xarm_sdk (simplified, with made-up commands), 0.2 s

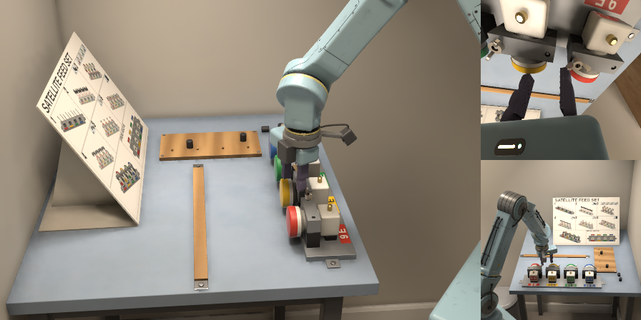R 489 103 99, 0 0 -100, -92 40 0, 40. Base. Camera -3 929 692, 53 -69 -49, -80 -61 -1
arm.set_servo_cartesian([488.9, 103.3, 99.3, -180.0, -0.1, -113.3])
arm.set_gripper_position(478)
base.move(0.0, 0.0, 0.0)

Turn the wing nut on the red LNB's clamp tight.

arm.set_servo_cartesian([480.6, 91.2, 99.2, -180.0, -0.2, -110.7])
base.move(0.0, 0.1, 0.0)
